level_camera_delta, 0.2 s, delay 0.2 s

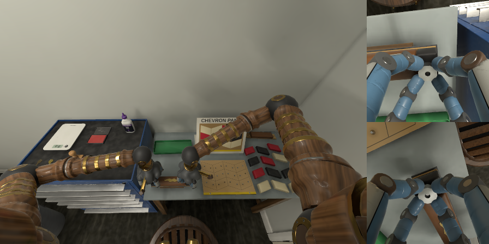R 33 796 279, 0 100 0, -92 0 -39, 22, tips 0 -21 178, 21 0 178, 0 21 178, -21 0 178. L -177 795 276, 1 100 -1, -77 0 -64, 24, tips 0 22 177, 22 0 178, 0 -22 178, -22 0 177. Base. Camera 886, 0 73 68, 100 0 0

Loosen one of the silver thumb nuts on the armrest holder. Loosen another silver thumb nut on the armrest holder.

R500498500499400500486t500511494i483499490m501482490r517500490 L500499500500400501485t500489494i483500491m500516491r516500491 B500500500
